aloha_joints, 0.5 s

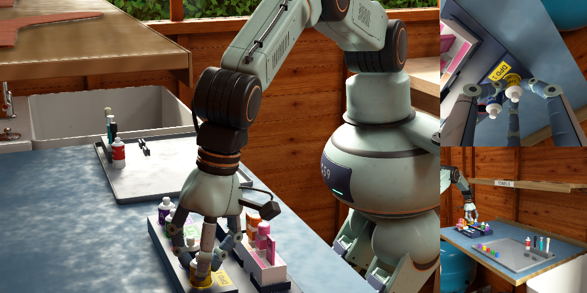R joints -43 57 53 -14 58 35, 518 457 65, 17 -1 -99, 95 25 16, 26, tips 0 -21 146, 18 10 146, -18 11 146. Torso joints 286. Base. Camera 718 1226 512, -27 -91 -32, -96 29 -1
[-0.754, 0.988, 0.933, -0.243, 1.019, 0.605, 0.18, 0.000, -0.021, 0.146, 0.018, 0.010, 0.146, -0.018, 0.011, 0.146, 0.286, 0.000, 0.000, 0.000]

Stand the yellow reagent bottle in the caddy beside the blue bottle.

[-0.756, 0.963, 0.925, -0.239, 1.052, 0.598, 0.30, 0.000, -0.029, 0.146, 0.025, 0.014, 0.146, -0.025, 0.015, 0.146, 0.286, 0.000, 0.000, 0.000]
